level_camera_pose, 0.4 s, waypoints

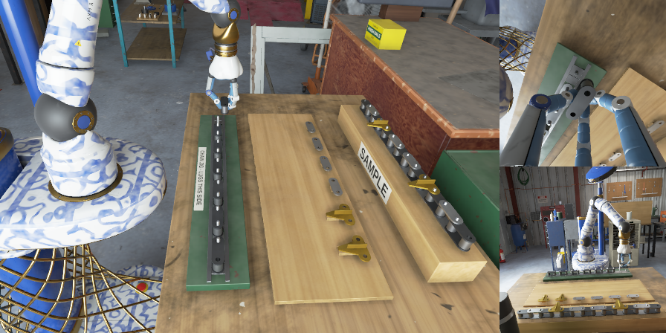R -45 452 889, 1 100 1, 100 -1 7, 8, tips 0 -15 146, 8 7 143, -8 7 143. Base. Camera 533, 3 60 80, 100 -5 0
R489613472501600501600499507008t500500500i500500500m500500500 B500500500

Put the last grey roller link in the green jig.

R484614471500600500600500507000t500506498i499496499m501497499
